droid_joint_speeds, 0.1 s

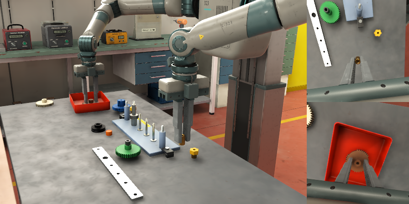R joints 90 57 -117 107 -99 64 -37, 541 -361 831, 0 0 -100, -100 0 0, 36. L joints 105 62 -123 119 86 -69 -35, 504 366 920, 0 0 -100, -100 0 0, 16. Torso joints 743. Base. Camera 958 1064 1286, -44 -84 -30, -89 46 0

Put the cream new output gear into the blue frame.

[0.29, 0.05, 0.00, -0.05, 0.28, 0.18, -0.21, 0.72, 0.03, 0.01, 0.01, 0.01, 0.03, -0.03, -0.01, 1.00, -0.015, 0.000, 0.000, 0.00]
